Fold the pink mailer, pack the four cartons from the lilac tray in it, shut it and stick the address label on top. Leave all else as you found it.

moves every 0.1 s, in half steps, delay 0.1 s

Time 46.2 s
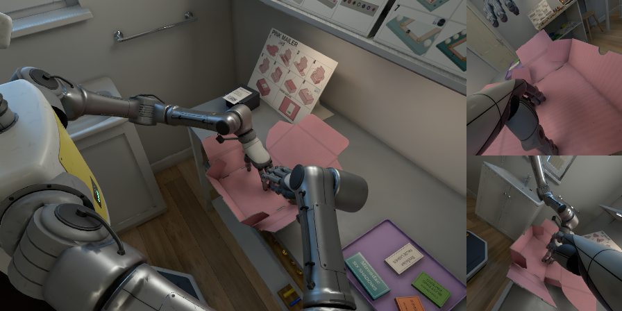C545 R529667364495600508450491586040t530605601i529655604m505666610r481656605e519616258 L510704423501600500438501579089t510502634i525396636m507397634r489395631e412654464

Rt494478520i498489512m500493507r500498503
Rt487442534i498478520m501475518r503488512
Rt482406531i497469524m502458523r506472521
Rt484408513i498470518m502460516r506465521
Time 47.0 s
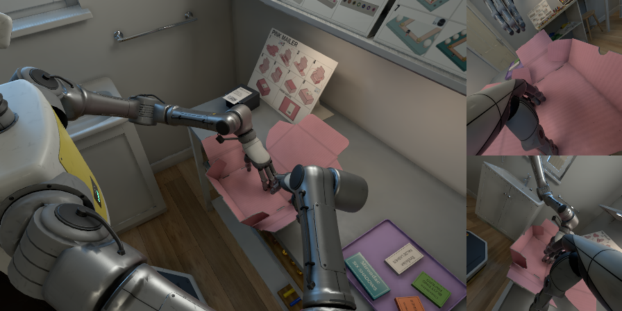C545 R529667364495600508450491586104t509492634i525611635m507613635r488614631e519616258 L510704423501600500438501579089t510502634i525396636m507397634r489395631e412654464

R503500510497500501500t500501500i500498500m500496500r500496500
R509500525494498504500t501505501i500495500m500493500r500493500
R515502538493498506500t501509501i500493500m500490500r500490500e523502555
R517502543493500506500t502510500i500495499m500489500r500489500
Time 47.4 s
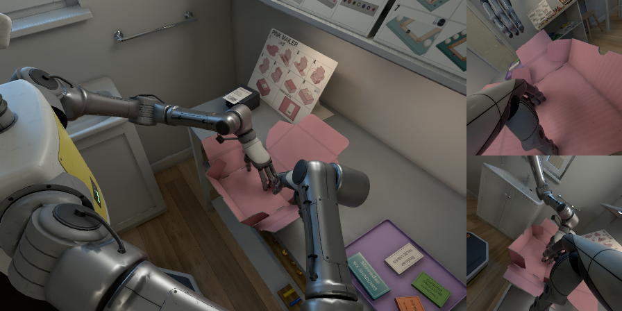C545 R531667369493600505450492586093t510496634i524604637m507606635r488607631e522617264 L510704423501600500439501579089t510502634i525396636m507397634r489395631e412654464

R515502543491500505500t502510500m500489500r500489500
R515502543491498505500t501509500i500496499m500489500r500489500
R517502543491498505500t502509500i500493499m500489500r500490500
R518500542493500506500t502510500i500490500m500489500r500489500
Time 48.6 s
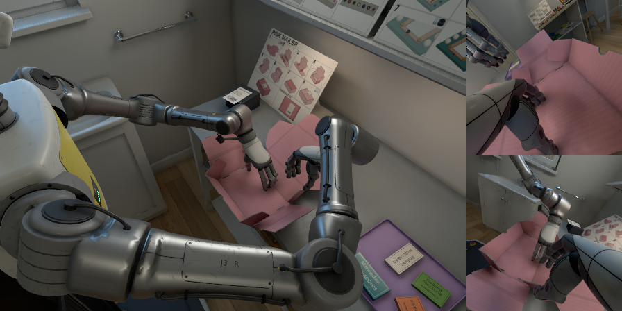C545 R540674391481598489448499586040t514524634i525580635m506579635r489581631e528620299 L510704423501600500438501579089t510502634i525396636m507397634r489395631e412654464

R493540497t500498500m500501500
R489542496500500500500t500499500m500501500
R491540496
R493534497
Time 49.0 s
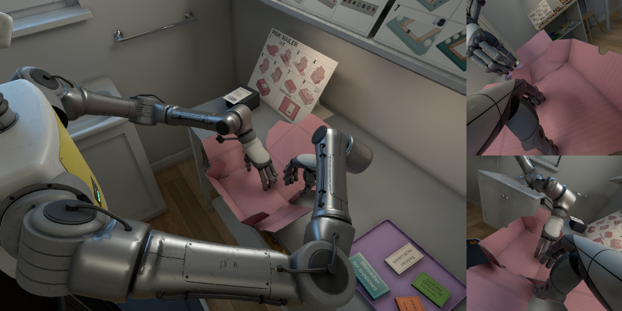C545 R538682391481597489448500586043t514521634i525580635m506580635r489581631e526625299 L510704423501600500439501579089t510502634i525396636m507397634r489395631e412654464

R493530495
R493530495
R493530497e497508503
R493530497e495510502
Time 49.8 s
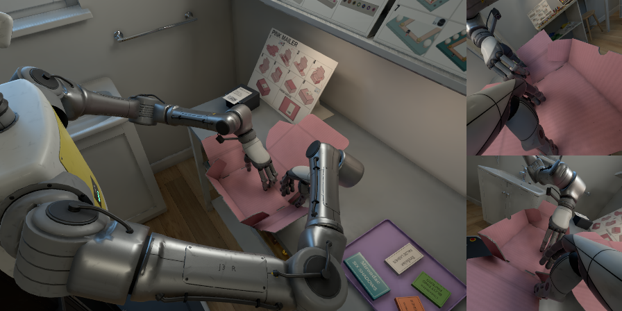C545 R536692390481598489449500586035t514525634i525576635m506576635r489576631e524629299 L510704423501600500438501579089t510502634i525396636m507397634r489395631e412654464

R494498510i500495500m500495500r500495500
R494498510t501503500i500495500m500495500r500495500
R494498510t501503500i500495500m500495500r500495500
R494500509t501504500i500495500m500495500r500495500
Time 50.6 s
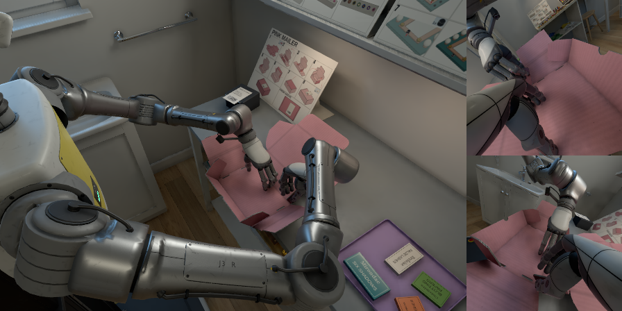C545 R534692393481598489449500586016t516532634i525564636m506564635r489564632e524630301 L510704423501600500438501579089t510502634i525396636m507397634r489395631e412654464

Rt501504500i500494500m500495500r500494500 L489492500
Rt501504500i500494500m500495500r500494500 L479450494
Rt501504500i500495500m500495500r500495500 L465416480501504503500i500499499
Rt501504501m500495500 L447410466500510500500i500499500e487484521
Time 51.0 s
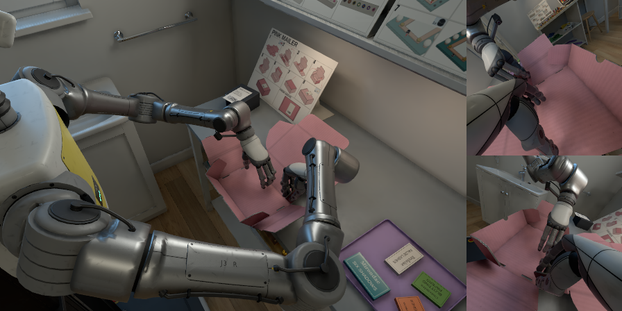C545 R534692394481597489448500586005t516537634i525557636m506558635r489557632e524630301 L507696421500600500439500579090t510502634i525396636m507396635r489395631e410652467

Rt501504501m500497500 L432430453500516500500i500499500
Rt501506498i499495498m500498499r500497499 L422452443499522502500
Rt502521491i497487494m500495496r500495499 L416466436499528502500
Rt504534483i495480490m499490494r500494497 L412472434499528502500
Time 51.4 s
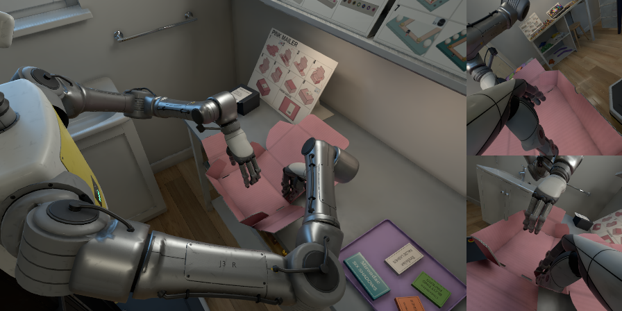C545 R534692393481598489448500586000t517539634i525553635m507555635r489555632e524630301 L492684410501600501452500588090t510502634i525395636m507396635r489395631e405651470

R493500497505500493500t505537480i495480489m499490494r500493497 L409480436499528502500
R482502491513500479500t505537481i494479490m499490495r500493497 L408494433497528503500
R474506483517500468500t504537481r501494497 L420514437493522501500
R473508482520500467500t504536481i494478489 L444534447484508496500
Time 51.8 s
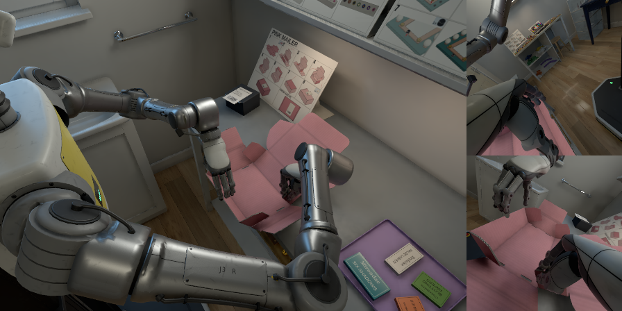C545 R532693392493600496448500586000t517540634i525553635m506554634r488553631e523631292 L474683397501600499468502595090t510502634i525395636m507396635r489395631e399653471

R474512485522500468500t504537481 L468550461477494493500
R474514485522500466500t504537481r500495498 L490556477471484491500
R476518486520500465500t504537481 L502554486470482488500e425552461
R476520486520500467500t504537481 L506548491469482485500m500499500
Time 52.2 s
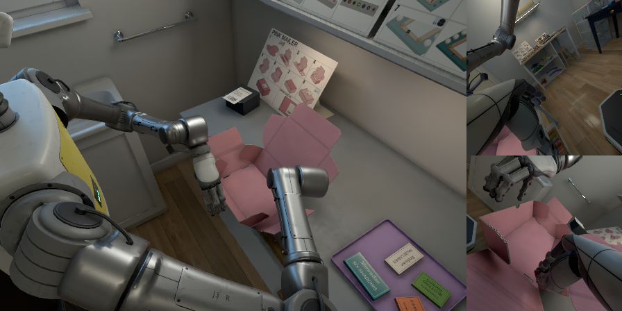C545 R528695390518598511449500586000t517540634i525553635m506553634r489553631e519636279 L471694390509598481461521590090t510502634i525395636m507396636r489395631e384664464

R477522487520500467500t504537481 L504542495469484485500
R478524489520500467500t504537481 L505538498470484484500
R480528490520500467500t504537481 L504538500469486481500
R482530491520500467500t504537481 L506536500469486481500
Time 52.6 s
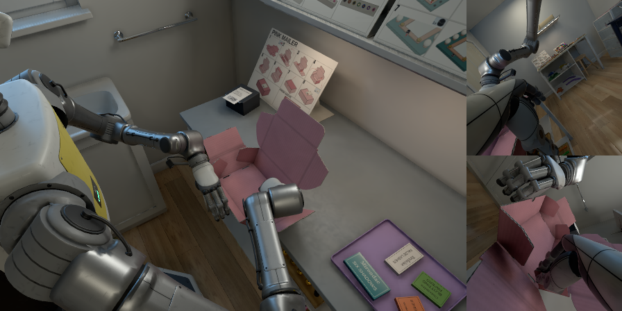C545 R525698389540588524448500586000t517540634i525553635m506553634r489553631e509647270 L473702388523589461456545578091t510502634i525395636m507395635r489395631e371670458

R484532491519500469500t504537481 L507526503476488486500
R487534490516500472500t504537481 L512506507
R490530492513500479500t504537481m500492496 L516492509
R493522497507502488500t505537480m500491495 L518486509
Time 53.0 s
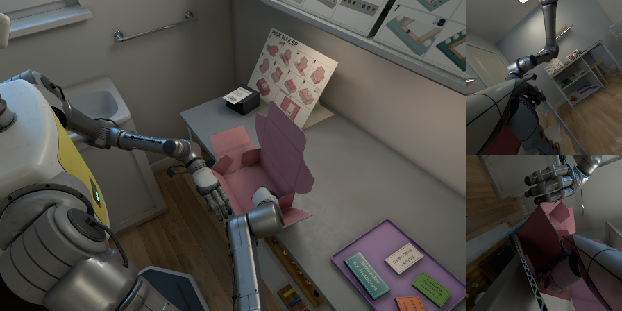C545 R523702387556576535448499585000t517540634i525554636m506553634r489551630e497658264 L476704389531583453456556570091t510502634i525395636m507395635r490396631e368671456

R496514500502502494500t505537481i494477488 L518486509
Rt505537481 L517488511r498498500
R498510499502502494500t505536481 L519488512
R494510498505502487500t505536481 L522490511r496495499
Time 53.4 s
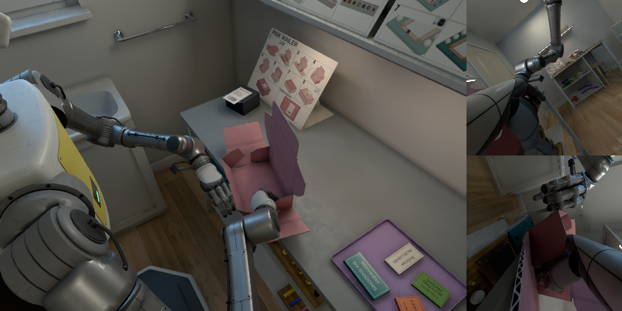C545 R523703388558573536448499585000t517541633i524554636m508553634r489551630e495660264 L479702391531583453456556570091t510502634i525395636m507395635r490399632e371670457

R493510495507502481500t505536481 L517492507r496494499
R493510495510502480500t505536481 Lr497494499
R493510495509502484500t505536481
Rt505536481
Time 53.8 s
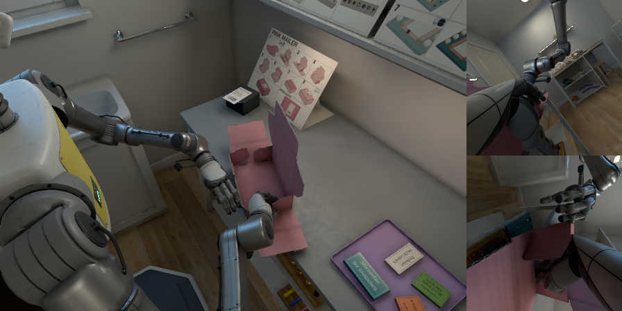C545 R523703387566563541448499585000t517541633i524554636m508553634r489551631e486666262 L481701392530583453455556570091t510502634i525395636m507395635r487393631e373670458

Rt505536481m498490494 L478498513
Rt505536481 L439498534r500499500
Rt505537481 L417494557498500499500t500498500i500503500m500503500r501505500
Rt505537481 L421488578494500498500t501495500i500506500m500507500r502509500e418464527
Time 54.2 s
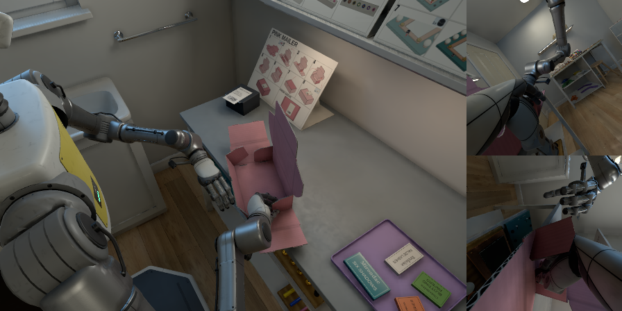C545 R522703387567562541448499586000t517540634i524554636m509553634r489551631e485666262 L471701399531583453455556570090t510502634i525396636m507396635r487393631e362666462

Rt505537481 L434482590493502497500t501492500i500509500m500510500r501512500
Rt505537481m497489493 L442480595493504497500t502490500i500510500m500511500r501511500
Rt505537481 L446480597493504497500t501492500i500504500m500505500r500506500
Rt505537481m498490494 L446480597491502496500t500497500i500504500m500504500r500504500
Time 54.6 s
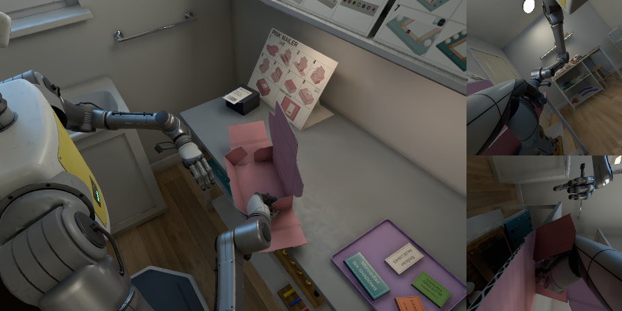C545 R522703387567562541448499586000t517540634i524554636m503552634r489551631e485666262 L458697418533579449458561567068t512491634i525407636m507407636r489406631e349658467

Rt505537481m503493496 L443480598491502496500t500501500i500500499m500501500
Rt505537481 L443478598491502496500t500493500i500505500m500504500
Rt505537481 L448478598491504496500t500500499i500501500m500501500
Rt505537481m499491494r500496498 L450480598493504497500t500498500i500503501m500501500e484472517
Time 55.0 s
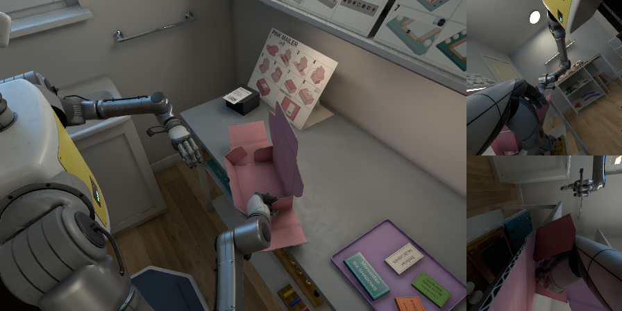C545 R522703387567562541448500586000t517541634i524554636m507553634r489551631e485666262 L447692439535575443461567564062t512487634i525410635m507410636r489408631e340653468

Rt505537481m499490494 L460484577494502498500t500502500i500499500m500499500e491476516
Rt505537481 L481490537496502499500
Rt505537481m500491495 L494496509
Rt505537481m497490494
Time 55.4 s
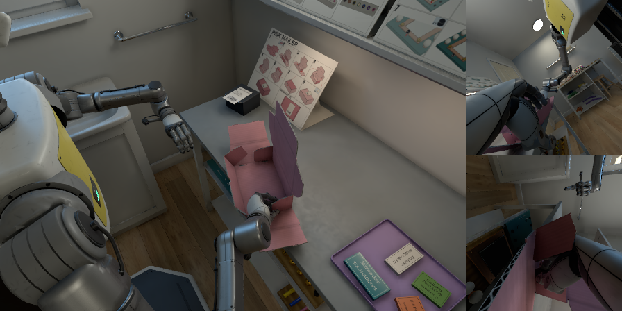C545 R522703387567562541448500586000t517540634i524554636m508552634r489551631e485666262 L442690449536572441463569562064t512489634i525409635m507409636r489408631e339649470

Rt505537481
Rt505537481 L512498518
Rt505537481i495478489m497489494 L534494550498498499500
Rt505537481 L560492570
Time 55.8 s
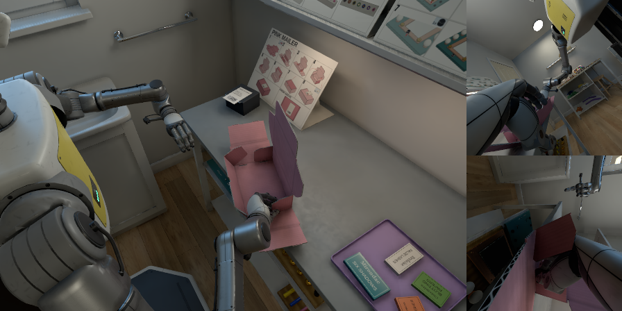C545 R522703387567562541448500586000t517540634i524554636m507553634r489551631e485666262 L445690454536572441463569561064t512489634i525409635m507409636r489408631e343650471

Rt505537481m498490494 L583496568500498500500
Rt505537481m502493496 L595498560502496501500e607504524
Rt505537481m503494497 L599498555e610498521
Rt505537481m503494496 L576498541e589496514
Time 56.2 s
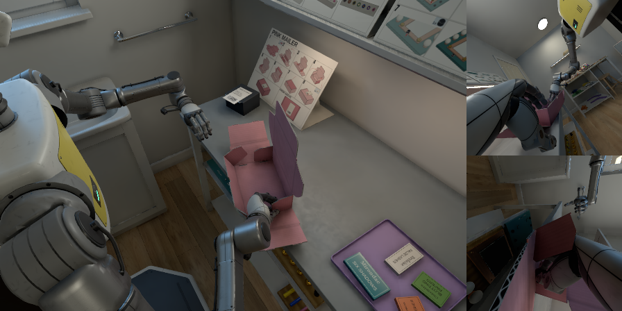C545 R522703387567562541448500586000t517540634i524554636m504552634r489551631e485666262 L464689468537571440462570560064t512489634i525409635m507409636r489408631e364651476

Rt504537481m501492495 L539498520503498499500
Rt504537481m500491495
Rt504536481m500491495
Rt504536481
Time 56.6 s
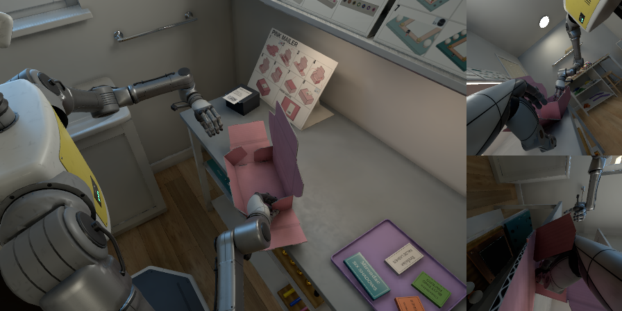C545 R522703387567562541448500586000t517540634i524554636m505553634r489551631e485667261 L468689470538572441461570560064t512489634i525409635m507409636r489408631e370651477

Rt504536481
Rt504537481m499490494 L500492496t500499500i500502500m500502500r500502500
Rt504537481 L501460481t501495500i500505500m500506500r500506500
Rt504537481 L504428463502500501500t501492500i500508500m500509500r500509500
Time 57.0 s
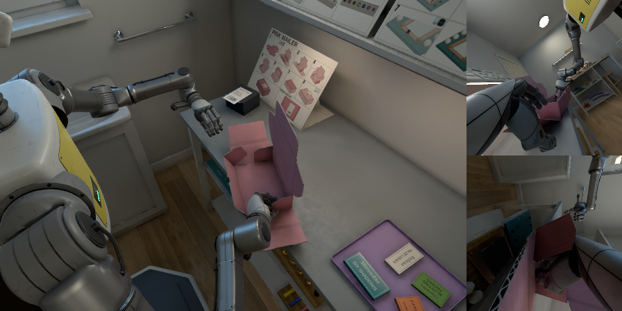C545 R522703387567562541448500586000t517540634i524554636m509552634r489551631e485666261 L469686469538572442461570561061t512488634i525411635m507411636r489410631e368650477

Rt504537481m497489494 L512422449513500501500t502490500i500510500m500510500r500510500
Rt504537481m497489493 L518438445524500499500t502489500i500511500m500511500r500511500e478466522
Rt504537481m498490494 L523464449531500497500t501491500i500505500m500506500r500505500
Rt504537481m502493496 L525482454535500499500t500497500i500505500m500504500r500504500
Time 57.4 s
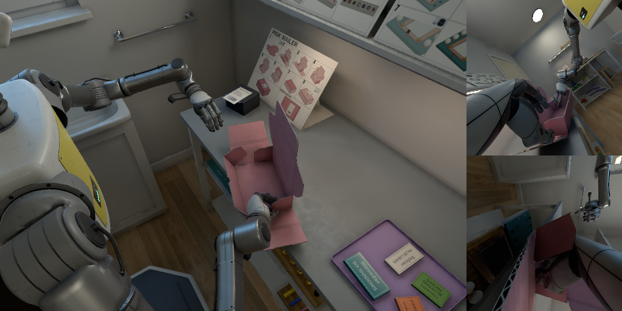C545 R522703387567562541448500586000t517540634i524554636m503552634r489551631e485667262 L472674459537580453461559570037t514476634i525423635m507424636r489423631e363644481

Rt504537481 L528492457535500499500t500501500i500501500r500502500
Rt504537481 L525494458536500497500t500495499i500505499m500503499
Rt504536481m499490494 L525494458536500497500t500499500i500501500m500501500
Rt504536481 L525494458537500500500t500496500i500502500m500501500
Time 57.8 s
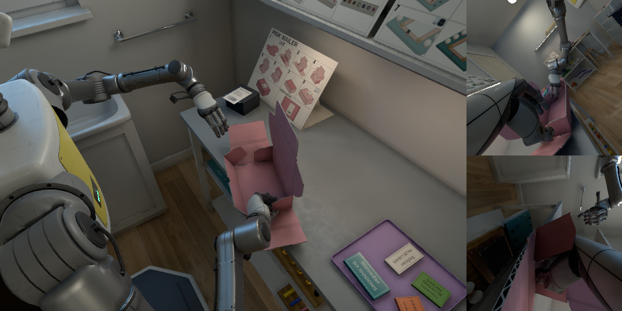C545 R522703387567562541448500586000t517540634i524554636m506553634r489551631e485667262 L478674452538589475462540583031t515473634i525426635m507426635r489424631e365640484

Rt504536481 L525494458537500500500t500501500i500499500m500499500
Rt504537481m503493496 L525498458536500497500
Rt504537481 L532520463531500497500t500501500i500499500
Rt504536481 L537542472527500498500
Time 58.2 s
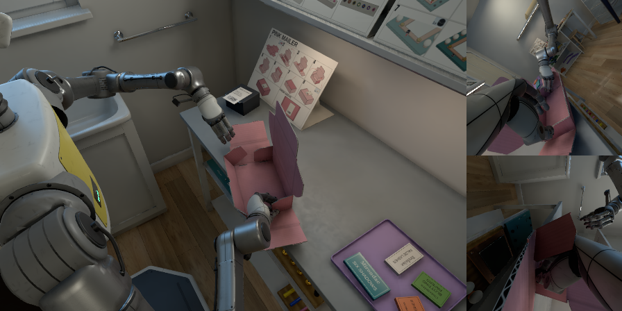C545 R522703387567562541448500586000t517541634i524554636m506553634r489551631e485667262 L484675444538593498462518591032t515473634i525425635m507425635r489425631e373638485

R502506501494500509500t504536481m500491494 L534558486
R502506501490500515500t504536481m499490494 L527562498
R504506501488500519500t504536481r500497499 L523560503
R504506501488500519500t504536481 L519550501
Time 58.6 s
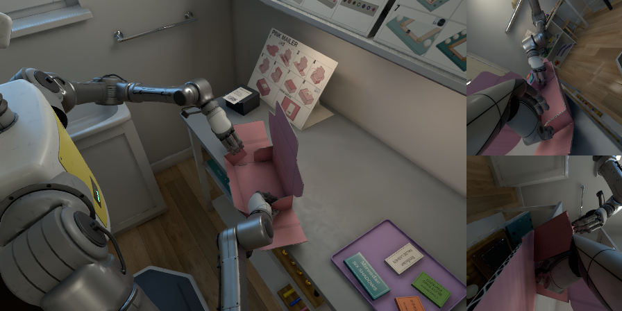C545 R522703387562569537449500586000t517540633i524554636m507552634r489551630e491663263 L490687443538592503462512592032t515473634i525425635m507425635r489425631e379645481

R503506499490500513500t504536482 L511530500
R503508499t504536481m499491495
Rt504536481r500497499
Rt504536481 L498498499t500499500i500501500m500501500r500501500
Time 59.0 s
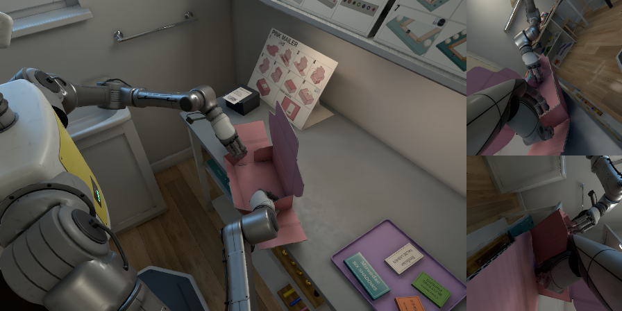C545 R523703387559573535449500586000t517541633i524554636m506552633r489550631e494660264 L492691443538592504462512592032t515473634i525425635m507425635r489425631e380646480

Rt503536481 Lt501496500i500504500m500505500r500504500
Rt503536481 L500498500502500501500i500504500
Rt503536481r501496498 Lt501496500i500504500m500505500r500504500
Rt503536481 Lt501497500i500505500m500505500r500504500
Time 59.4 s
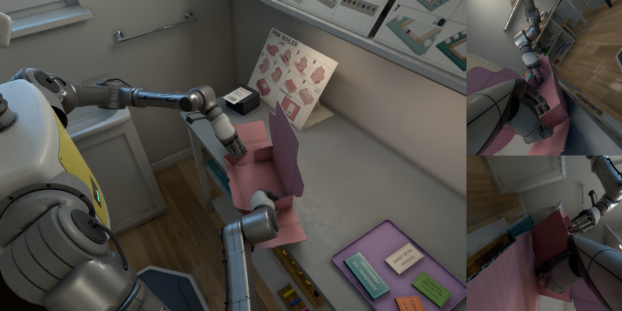C545 R523703387559573535449500586000t517541633i524554636m506552633r489550631e495660264 L492691443538592504462511592024t515470634i525429635m507430635r489429631e380646480

Rt503536481 Lt500497500m500505500r500504500
Rt503536481r500497499 Lt500497500i500505500m500505500r500504500
Rt503536481 Lt501497500i500505500m500505500r500504500
Rt503536481 Lt501497500i500505500m500505500r500504500
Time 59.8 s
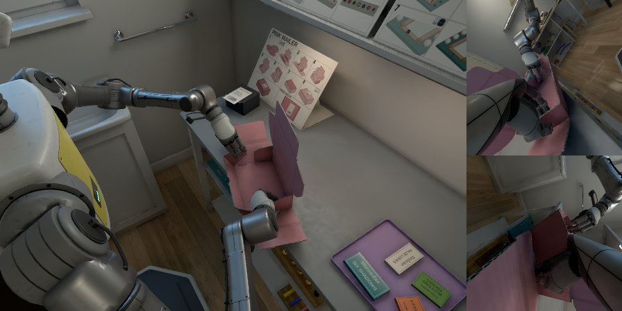C545 R523703387559573535449500586000t517541633i524554636m506552633r489550631e495660264 L492691443538592504462511592015t516466634i525435635m507436635r489433631e380646480

Rt503536481 Lt501496500i500505500m500505500r500504500
Rt503536481r500496498 Li500505500m500505500r500504500
Rt503536481 Lt501496500i500505500m500505500r500504500
Rt503536481 Lt501497500i500505500m500504500r500504500
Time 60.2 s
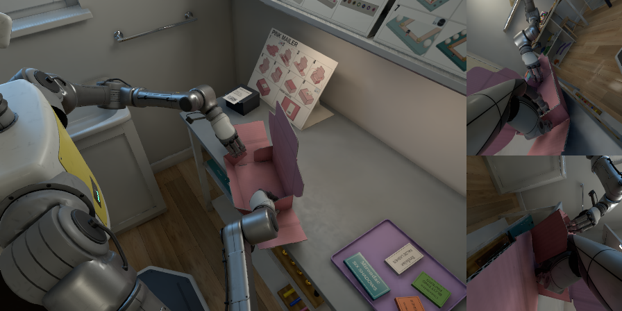C545 R523703387559573535449500586000t517541633i524554636m506552633r489550631e495660264 L492691443538592504462511592004t516462634i525441636m507443635r489438631e380646480

Rt503536481 Lt501496501i500505500r500504500
Rt503536481 Lt500499500i500501500m500501500r500505500
Rt503536481 Lt501486494i498508496m499504497r500507500
Rt503536481 Lt503471486i496515492m499509495r500506500
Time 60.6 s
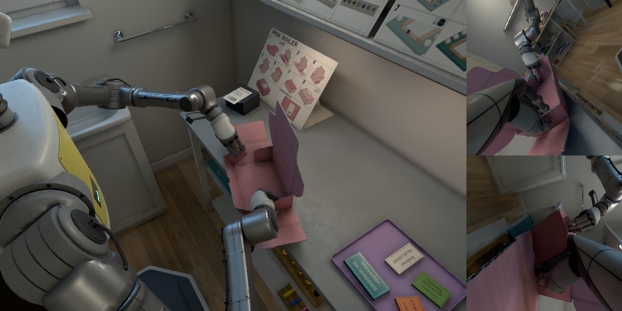C545 R523703387559573535449500586000t517541633i524554636m506552633r489550631e495660264 L492691443538592504462511592000t517460634i525444635m507444635r489444631e380646480

Rt503536481 Lt505463480i495520489m499512493
Rt503536481 Lt504464481r500506497
Rt503536482m499492496 Lt504464481r500507497
Rt503536482 Lt504465481i495519490
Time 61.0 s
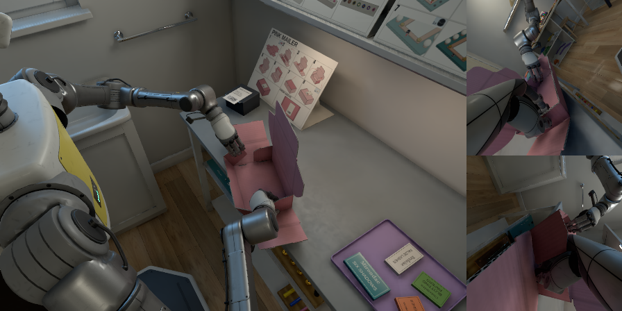C545 R523703387558573535449500586000t517541633i524554636m506552633r489550631e495660264 L492691443538592504462511592000t517459633i526446635m507446634r488446632e380646480

Rt503536482 Lt504464481
Rt503536481 Lt504464481r501507497
Rt503536481 Lt504464481m499510495
Rt503536481 L499500497499498502500t504464481
Rt503536481m500493496 L497502490499496513500t504464481
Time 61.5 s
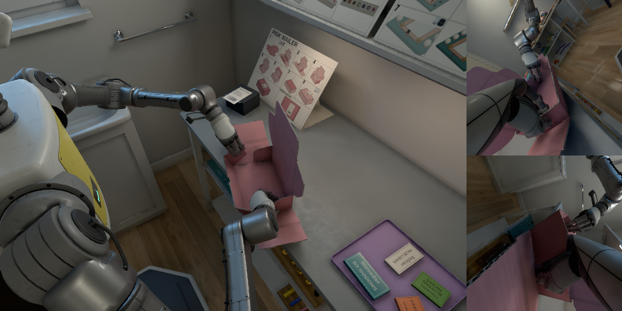C545 R523703387559573535449500586000t517541633i524554636m506552633r489550631e495660264 L492691444538593504462511592000t517459633i525445635m506446635r489447632e380646480

Rt503536481 L497504481498496525500t504464481
Rt503536481 L496504477497496533500t504464481
Rt503536481m500492496 L493510474495496535500t504464481i496518491
R500508500499500502500t503536481 L492516473492496536500t504463481i496516492
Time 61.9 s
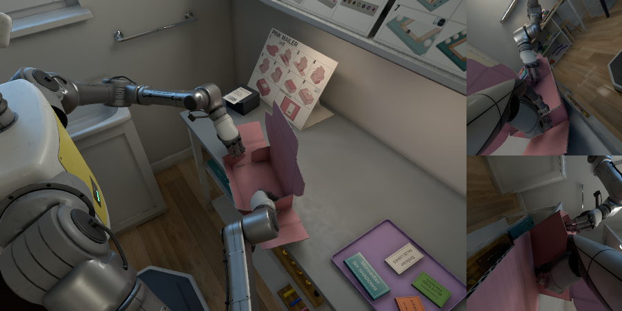C545 R523703387558573535448500585000t517541633i525554636m506553633r489551631e495659264 L490692440519598504458505591000t517460634i524448634m506447634r489447632e388644481

Rt503536482 L490520472490496535500t504462480m500508496r500507496
Rt503536482m498491496 L487524473489494532500t505461480i496516491m500509495r500506497
Rt503536482m498490495r500495497 L484526474491492527500t505461480i495514492
Rt503536482m499491496 L482522475493490519500t505461480
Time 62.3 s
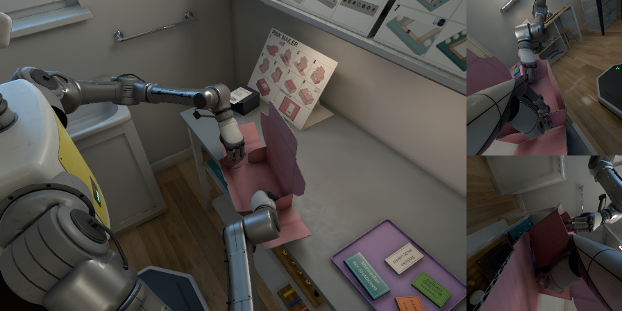C545 R523703387557574536447499585000t517541633i525554636m505553634r489551631e496659264 L488693436499600499454500589000t516462634i524450633m508448633r489445632e396642480

Rt503536482m501493497 L477524471492488514500t505460480r500507497
Rt503536482 L474524472494486509500t505460480m497508496
Rt503535482m500492495 L474524474496486505500t505460480
Rt503535482m500491495 L480522481t505460480
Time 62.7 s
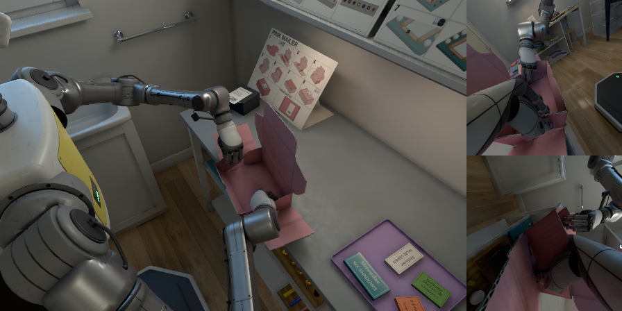C545 R523703388557574536447500585000t517541633i525554636m506553634r488552631e496659264 L484693432494600496448500585000t516463634i524451632m506447633r488444632e393644480

Rt503535482 Lt505460480
Rt503535482m499490495 Lt505460480
Rt503536482m498489494 L495516496500498500500t505460480
Rt503536482m497489493 L495516496500498500500t505460480
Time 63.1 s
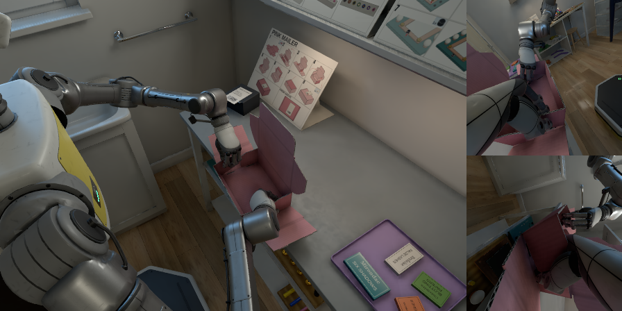C545 R522703388558574535448500585000t517540633i525554636m509553634r488552631e496659264 L483694431493600496446500584000t517462634i524450633m505447634r488445632e392644479

Rt503536482m497488493 Lt505460480
Rt503536482 L497516497t505460480
Rt503536482m500491495 L501516498499502504500t505460480
Rt503536482m502495498 L507518499497504507500t505460480
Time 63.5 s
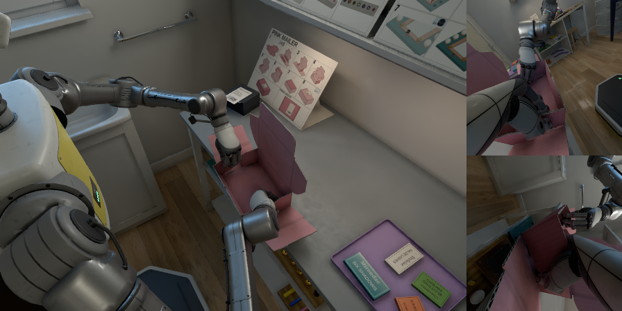C545 R522703388558574535448500585000t517540633i525554636m504553634r488552631e496659264 L484694431492600495447500585000t517462634i524450633m505447634r488445632e393644479

Rt503536482m502494497 L511518500494506509500t505461480
Rt502535482m499490495 L510518502494508509500t505461480r501508496
Rt502535482m500491495 L507518503495508507500t505461480
Rt502535482 L508518501495506507500t505461481i496515492m501510495
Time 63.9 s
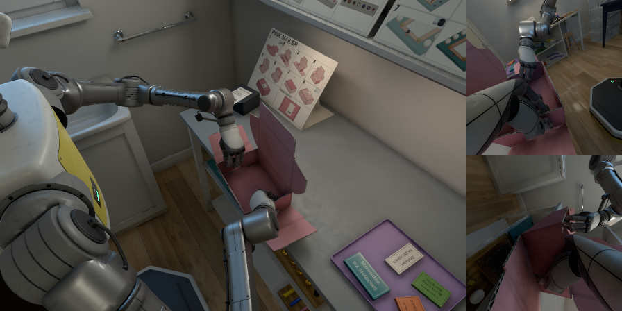C545 R522703388558573536448500585000t517540633i525554636m507553634r488552631e495659264 L486695432485599493452499588000t517461634i524449633m505447634r489445632e399643478

Rt502535482i495479489m499490494 Lt505462481
Rt502535482m498489493 L500512500499502502500t505462481m500510494r500507497
Rt502535482 L496510499t505462481m497510494
Rt502535482m498490494 L496510499501500498500t505462481
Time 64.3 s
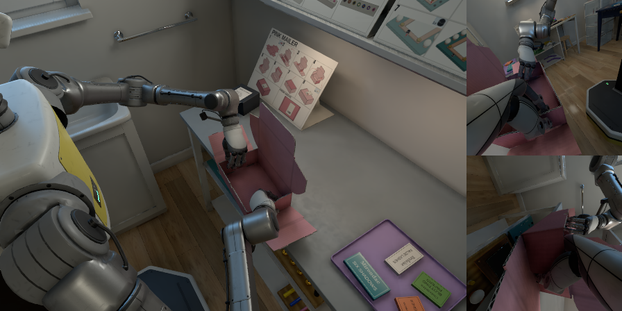C545 R522703388558573536448500585000t517540633i524554635m506553634r488552631e495659264 L487696432482598491454499589000t517461634i524449633m509447634r489445632e402643478

Rt502535482m500492495 Lt505462481r500508496
Rt502535482m501494496 L498512499t505462481
Rt502535482m502495497 L500512500t505462481
R499510497501506496500t502535482m500492496 L502512501t505462481
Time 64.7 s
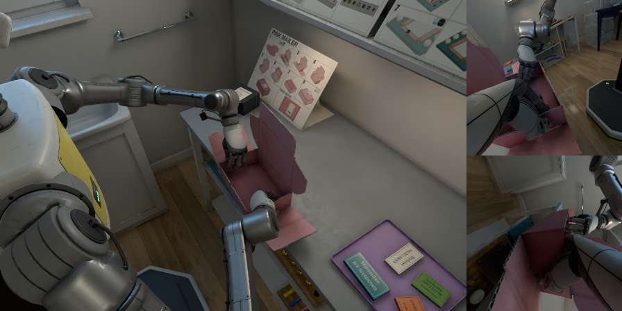C545 R523703388558573536448500585000t517541633i524554635m505553634r488552631e495659264 L487696432483598492454499589000t517461634i524449633m506447634r488445632e402643478

R497510497504510491500t502535482r501493497 L502512501t505462481
R497510497507512488500t502535483 Lt506462481
R497510497507512488500t502535483r501492496 Lt506462481i496516491r501507497
R497510497505512487500t502535483 Lt506462481m499511493
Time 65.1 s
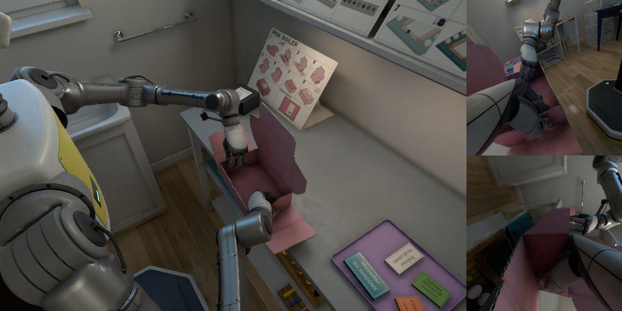C545 R522703387565567535454499589000t517541633i524553635m504554635r489553632e486667264 L487697432483598492454499589000t517461633i524449633m506447634r488445632e402643477

R497510497505512487500t502535483 Lt506462481
R497510497504508491500t502535482i495480490 Lt506462481
Rt502535482 L503508499t504471488i498513493m501508495r500505498
Rt501535482 L503502499t501489497i499504498m501503499r500501499
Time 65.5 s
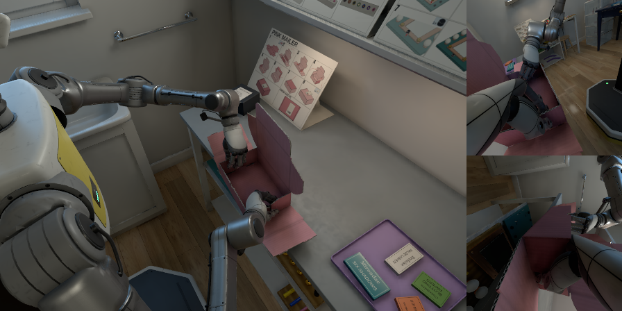C545 R522702387570563533458500591000t517540634i525553635m504554635r489553632e480671265 L487697432483598492454499589000t517461634i523449633m505447634r488446632e402643477

Rt501535482i495481491r500491495 L503496499t500501500i501500500m500499500r500499500
R500512496t501535482i495482491 L501496498i501499500
Rt501536482 Lm500499500r500499500
Rt501536482 Lt500500499i500499500m500499500r500499500
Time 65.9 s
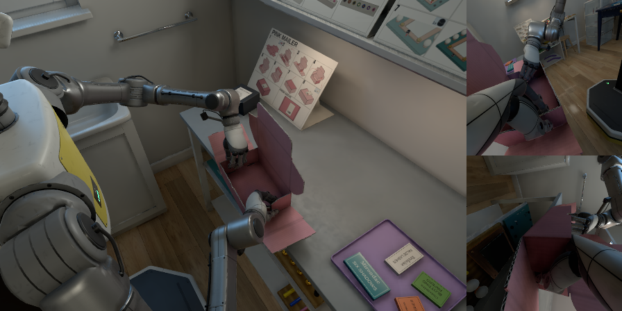C545 R522702387570563533458500591000t517540634i525553635m504553635r489553632e479671265 L487696432483598492454500589002t516464634i523447633m505446634r488444632e402643478

Rt501536482 Lt500501499i500497500m500497500r500497500
Rt501536482 Lt499505500i500490501m500491500r500492500
Rt501536482 Lt499509500i501485501m500486500r500490499
Rt501536482 Lt499509501i501485502m501486501r500485500
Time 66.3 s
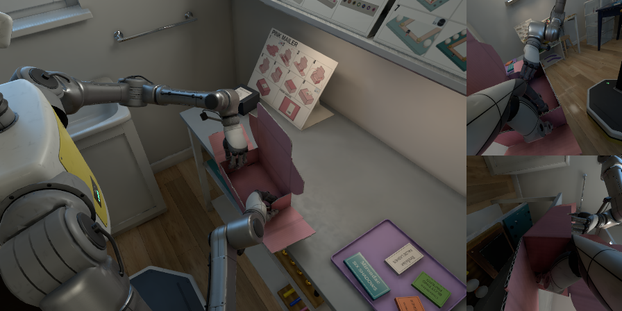C545 R522702387571563533458500591000t517540634i525553635m504553635r489553632e479671265 L487696432483598492453500589015t515469634i524438634m505437634r488437632e402643478

Rt501535482 Lt499505500i501490501m501490501r500490499
Rt501535482 Lt500501501i501495501r500493500
Rt501535482 L502490501t500498500m501498500
Rt501535482r500491495 L507458503i500499500
